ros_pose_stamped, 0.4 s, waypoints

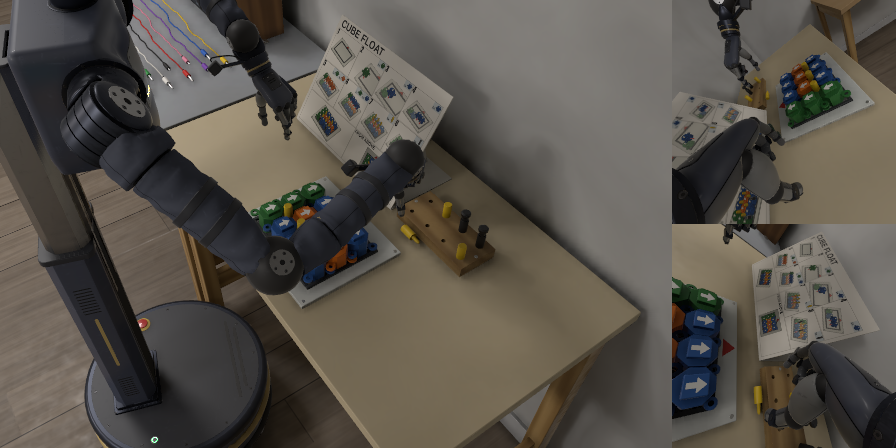R 587 -165 132, 13 -4 -99, 31 95 0, 46, tips 15 5 124, 15 88 125, 6 44 74, -9 40 66, -21 39 59. L 385 138 128, 0 0 -100, -50 86 0, 41, tips 15 -8 125, 15 -85 125, 6 -43 74, -10 -40 66, -21 -39 60. Camera 187 -1048 1089, 19 65 -74, 96 -28 0
right_pose: {position: {x: 0.5875, y: -0.1647, z: 0.1319}, orientation: {x: 0.157, y: 0.985, z: -0.011, w: 0.067}}
right_gripper: {position: 0.0460}
right_thumb: {thumb_x: 0.0149, thumb_y: 0.0051, thumb_z: 0.1243}
right_index: {index_x: 0.0152, index_y: 0.0881, index_z: 0.1253}
right_middle: {middle_x: 0.0060, middle_y: 0.0441, middle_z: 0.0744}
right_ring: {ring_x: -0.0095, ring_y: 0.0398, ring_z: 0.0656}
right_little: {little_x: -0.0214, little_y: 0.0391, little_z: 0.0593}
left_pose: {position: {x: 0.3851, y: 0.1385, z: 0.1283}, orientation: {x: -0.260, y: 0.966, z: 0.000, w: 0.001}}
left_gripper: {position: 0.0414}
left_thumb: {thumb_x: 0.0154, thumb_y: -0.0077, thumb_z: 0.1246}
left_index: {index_x: 0.0151, index_y: -0.0851, index_z: 0.1254}
left_middle: {middle_x: 0.0061, middle_y: -0.0432, middle_z: 0.0738}
left_ring: {ring_x: -0.0098, ring_y: -0.0402, ring_z: 0.0659}
left_little: {little_x: -0.0214, little_y: -0.0391, little_z: 0.0596}

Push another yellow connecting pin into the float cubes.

right_pose: {position: {x: 0.6072, y: -0.1751, z: 0.1251}, orientation: {x: -0.104, y: 0.990, z: 0.010, w: 0.099}}
right_gripper: {position: 0.0461}
right_thumb: {thumb_x: 0.0148, thumb_y: 0.0051, thumb_z: 0.1242}
right_index: {index_x: 0.0152, index_y: 0.0883, index_z: 0.1253}
right_middle: {middle_x: 0.0060, middle_y: 0.0431, middle_z: 0.0744}
right_ring: {ring_x: -0.0095, ring_y: 0.0398, ring_z: 0.0657}
right_little: {little_x: -0.0213, little_y: 0.0392, little_z: 0.0594}
left_pose: {position: {x: 0.3851, y: 0.1384, z: 0.1282}, orientation: {x: -0.260, y: 0.966, z: 0.000, w: 0.001}}
left_thumb: {thumb_x: 0.0154, thumb_y: -0.0082, thumb_z: 0.1246}
left_index: {index_x: 0.0152, index_y: -0.0848, index_z: 0.1254}
left_middle: {middle_x: 0.0061, middle_y: -0.0432, middle_z: 0.0739}
left_ring: {ring_x: -0.0099, ring_y: -0.0402, ring_z: 0.0653}
left_little: {little_x: -0.0212, little_y: -0.0391, little_z: 0.0596}
